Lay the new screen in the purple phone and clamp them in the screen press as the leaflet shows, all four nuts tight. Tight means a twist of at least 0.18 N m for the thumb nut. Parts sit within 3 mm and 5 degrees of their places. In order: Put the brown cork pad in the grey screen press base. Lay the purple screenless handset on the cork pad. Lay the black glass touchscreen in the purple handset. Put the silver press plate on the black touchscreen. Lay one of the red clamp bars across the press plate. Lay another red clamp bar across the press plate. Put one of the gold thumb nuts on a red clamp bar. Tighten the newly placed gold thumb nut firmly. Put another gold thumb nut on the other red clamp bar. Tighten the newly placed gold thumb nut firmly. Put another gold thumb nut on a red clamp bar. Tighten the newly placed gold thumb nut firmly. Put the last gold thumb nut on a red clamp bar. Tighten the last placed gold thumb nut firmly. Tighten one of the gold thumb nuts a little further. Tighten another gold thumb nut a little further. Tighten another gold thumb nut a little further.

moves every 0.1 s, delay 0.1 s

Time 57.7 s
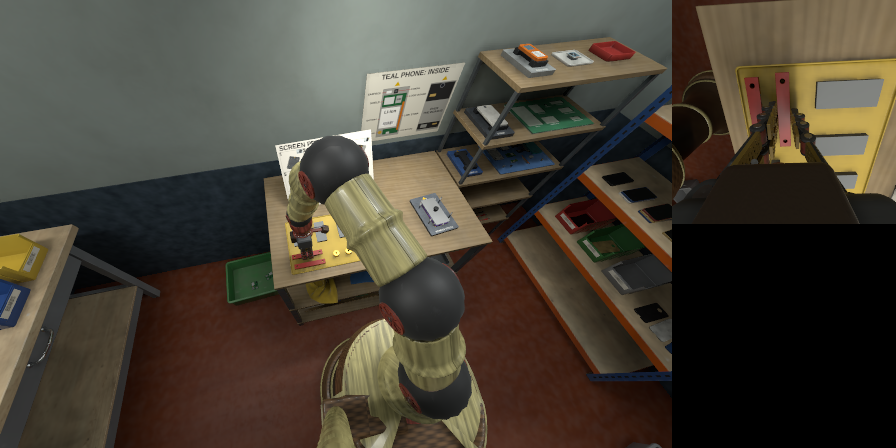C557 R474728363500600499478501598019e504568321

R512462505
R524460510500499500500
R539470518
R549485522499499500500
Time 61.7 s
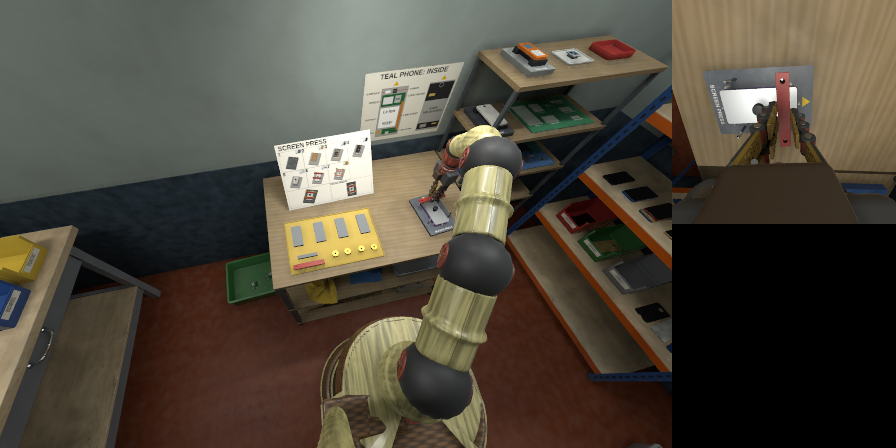C557 R611716428500600499469501595019e582588346

R499505498
R498507498
R499506499
R499506499
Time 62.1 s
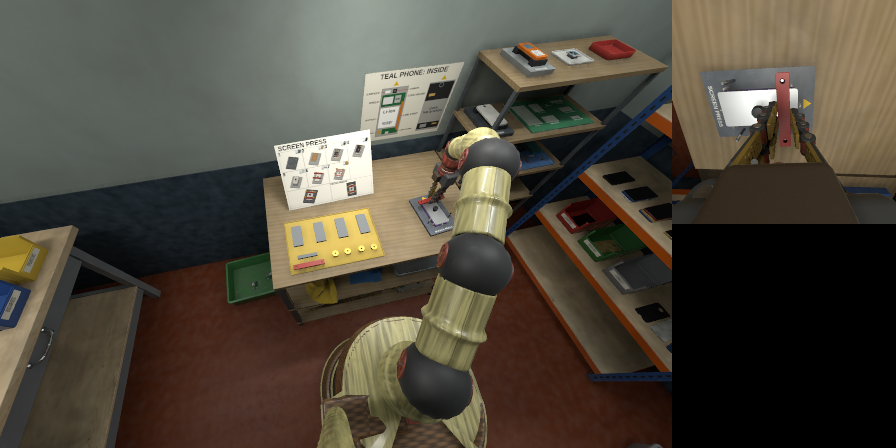C557 R611718428500600499469501595019e583589346

R499506498
R499506498
R499506499
R499506498
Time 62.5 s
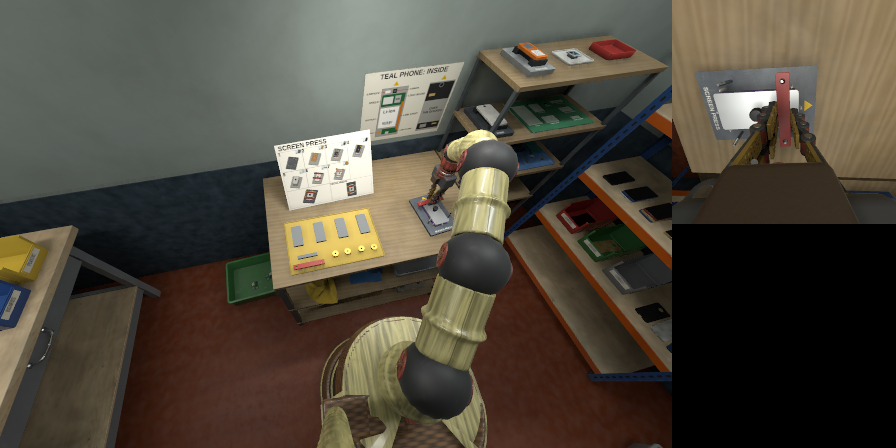C557 R611721428500600499469501595019e583591347

R499506499
hold
hold
hold
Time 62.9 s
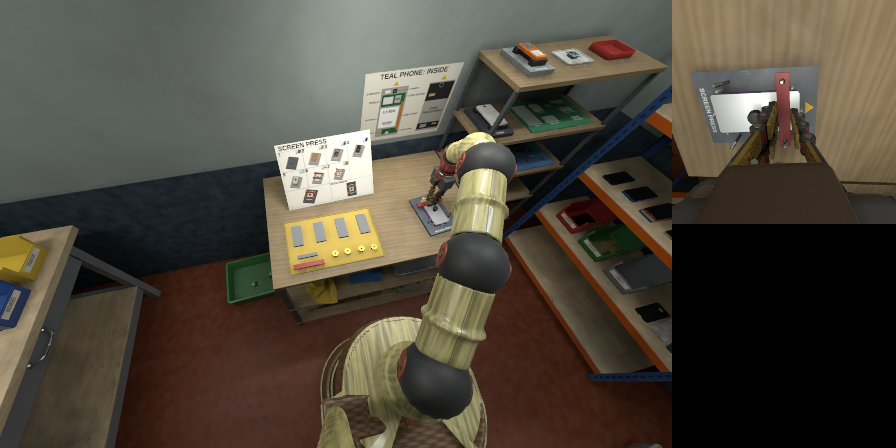C557 R611723429500600499469501595019e583593348

R499500498500499500510
hold
hold
hold
hold
